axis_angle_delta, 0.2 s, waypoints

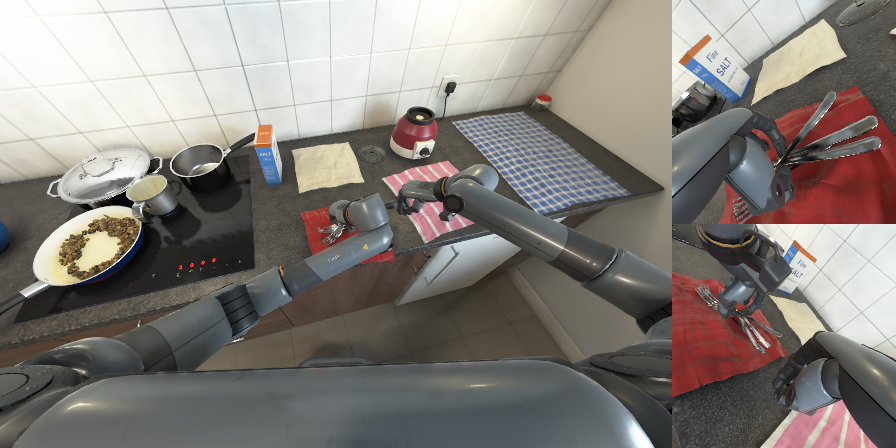R 546 -226 972, 6 6 -100, 70 71 8, 0, tips 16 43 123, 24 53 125, 6 52 125, -13 51 121. L 536 -44 920, 0 0 -100, -83 -55 0, 1, tips 17 -34 107, 25 -59 109, 6 -45 63, -14 -43 56. Base. Head -2 55. Camera 122 -3 1521, 57 -2 -82, -3 -100 0

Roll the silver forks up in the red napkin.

right position: 0.0 0.0 0.0; gripper: 0.0; thumb: 0.0 0.1 -0.1; index: 0.0 -0.3 -0.1; middle: 0.0 -0.2 -0.1; ring: 0.0 0.0 0.0
left position: 0.0 0.0 0.2; gripper: 0.0; thumb: 0.1 -0.4 -0.1; index: 0.0 0.3 -0.2; middle: 0.0 0.0 0.0; ring: 0.0 0.0 0.0
base: 0.0 0.0 0.0
